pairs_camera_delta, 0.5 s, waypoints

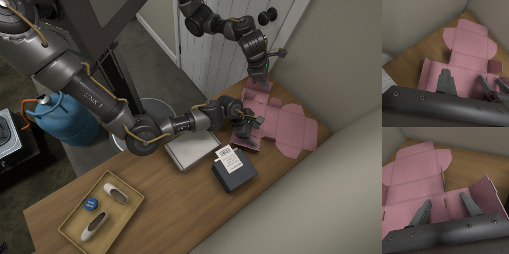R 263 34 815, 63 50 60, -31 86 -40, 70. L 309 -170 823, 47 56 68, -31 83 -46, 0. Base. Camera 767, 2 -42 -91

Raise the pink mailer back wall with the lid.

R: position x=+0 y=+5 z=+9 rotation rx=+0.2 ry=-0.6 rz=+0.1 | L: position x=+102 y=+43 z=+41 rotation rx=-2.6 ry=-9.3 rz=+5.3 | base forward=+0 left=+0 turn_left=+0.0
